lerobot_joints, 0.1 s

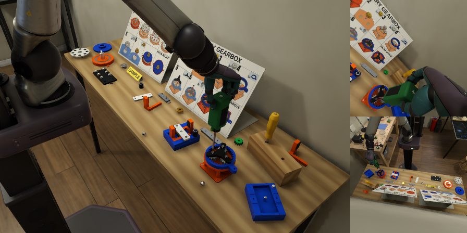R joints 50 23 6 111 54 24 -99, 450 -286 295, 1 -17 -99, 100 7 0, 36, tips 15 21 124, 24 72 125, 7 71 126, -10 42 56, -22 42 51. Torso joints 855. Base. Camera -17 -722 762, 44 62 -64, 82 -58 0
{"j1.pos": 50.1, "j2.pos": 22.7, "j3.pos": 6.3, "j4.pos": 111.1, "j5.pos": 54.2, "j6.pos": 23.6, "j7.pos": -98.8, "grip.pos": 37, "thumb_x.pos": 15.3, "thumb_y.pos": 20.5, "thumb_z.pos": 124.3, "index_x.pos": 23.7, "index_y.pos": 71.5, "index_z.pos": 125.4, "middle_x.pos": 6.9, "middle_y.pos": 71.5, "middle_z.pos": 125.5, "ring_x.pos": -9.8, "ring_y.pos": 42.1, "ring_z.pos": 56.0, "little_x.pos": -22.0, "little_y.pos": 42.1, "little_z.pos": 50.9, "t1.pos": 855.2, "forward.pos": 0.0, "left.pos": 0.0, "turn_left.pos": 0.0}

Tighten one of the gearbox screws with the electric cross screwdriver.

{"j1.pos": 50.4, "j2.pos": 22.8, "j3.pos": 6.5, "j4.pos": 111.4, "j5.pos": 54.5, "j6.pos": 23.4, "j7.pos": -99.3, "grip.pos": 22, "thumb_x.pos": 17.9, "thumb_y.pos": 52.1, "thumb_z.pos": 114.3, "index_x.pos": 21.8, "index_y.pos": 54.9, "index_z.pos": 121.2, "middle_x.pos": 6.0, "middle_y.pos": 55.4, "middle_z.pos": 120.0, "ring_x.pos": -9.9, "ring_y.pos": 42.3, "ring_z.pos": 55.8, "little_x.pos": -21.3, "little_y.pos": 41.3, "little_z.pos": 51.6, "t1.pos": 855.3, "forward.pos": 0.0, "left.pos": 0.2, "turn_left.pos": 0.0}
